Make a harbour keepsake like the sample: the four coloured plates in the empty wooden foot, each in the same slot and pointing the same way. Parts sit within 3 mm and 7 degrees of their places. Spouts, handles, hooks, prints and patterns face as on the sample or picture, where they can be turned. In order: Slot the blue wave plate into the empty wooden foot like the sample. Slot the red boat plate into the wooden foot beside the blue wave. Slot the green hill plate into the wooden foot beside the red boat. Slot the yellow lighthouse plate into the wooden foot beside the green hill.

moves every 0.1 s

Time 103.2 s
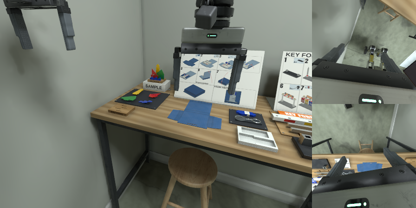C525 R528530332500600500402500520110e566489272 L437509344500600500598500481110e417485282 E511525

hold
R500499500 L500498500
R500495500e500494500 L500494500e500494500
R500489500e500488500 L500489500e499488500
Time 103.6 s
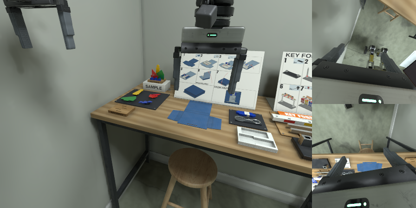C525 R528530332500600500402500520110e566490272 L437508344500600500598500480110e417486282 E511525

R500483500e500482500 L500484500e499483500
R500479500e500480500 L500479500e501480500
R500474500e498478500 L500474500e503478501
R500473500e498478500 L500473500e504477501
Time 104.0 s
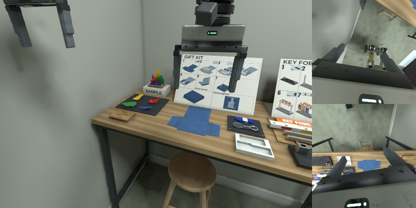C525 R528529332500600500402500520110e566490272 L437507344500600500598500480110e418486283 E511525

R500476500e499478500 L500477500e502478500
R500480500e500479500 L500480500e500479500
R500480500e500480500 L500480500e500480500
R500480500e501480500 L500480500e499480500
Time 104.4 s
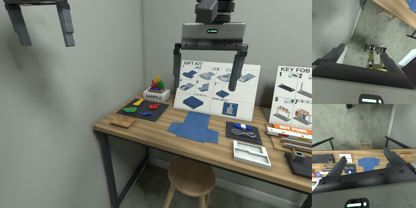C525 R528528332500600500402500520110e566490272 L437507344500600500598500480110e418486283 E511525

R500480500e501479500 L500480500e499479500
R500479500e500479500 L500479500e500479500
R500480500e500480500 L500480500e500479500
R500480500e500480500 L500480500e500480500
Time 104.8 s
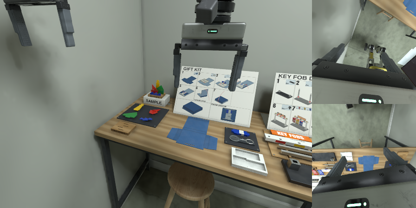C525 R528529332500600500402500520110e566490272 L437507344500600500598500480110e418486283 E511525

R500480500e500480500 L500479500e500480500
R500479500e500480500 L500479500e500480500
R500480500e500480500 L500480500e500480500
R500482500e500480500 L500482500e499480500
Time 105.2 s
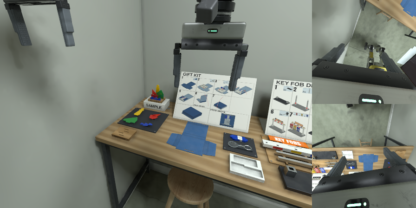C525 R528528332500600500402500520110e566490272 L437507344500600500598500480110e418486283 E511525

R500481500e500480500 L500481500e499480500
R500480500e500480500 L500480500e499480500
R500480500e500480500 L500480500e500480500
R500483500e501480500 L500483500e498480499
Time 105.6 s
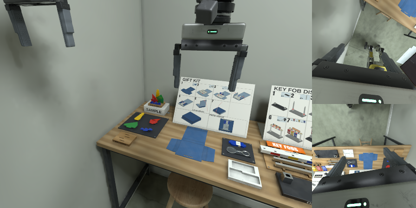C525 R528529332500600500402500520110e566490272 L437507344500600500598500481110e418486283 E511525

R500487500e503482500 L500487500e495482499
R500493500e502489501 L500493500e496489499
hold
hold
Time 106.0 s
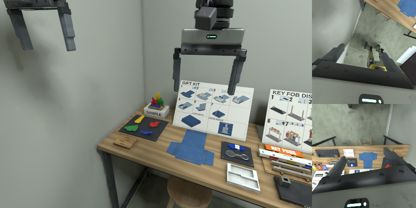C525 R528531332500600500402500520110e567489272 L437509344500600500598500481110e417485282 E511525

hold
R500499500
hold
R500501500500500501500 L498501499
R500504499499501502500 L495503498501501499500
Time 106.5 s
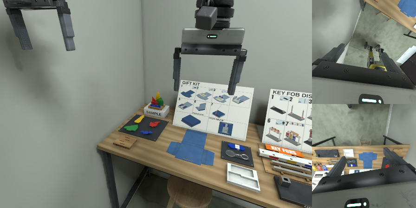C525 R528531332499600500402499520110e567490272 L436509344500600500598500480110e417485282 E511525

R500516496496505506500 L487509495505504495500
R500532493493509512500 L476518489509507491500
R500546490490512517500 L466526484512510488500
R499554488488514521500e542528504 L463531482515512485500
